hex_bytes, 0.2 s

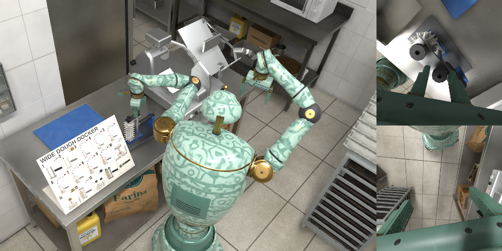R 417 1039 1256, 0 100 0, -91 0 41, 110. L -134 1305 1368, 0 100 0, 9 0 100, 35. Base. Camera 1498, 8 71 70, 99 -11 0

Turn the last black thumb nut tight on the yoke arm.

8008008008008008000008008008007F780647AAE3800800800
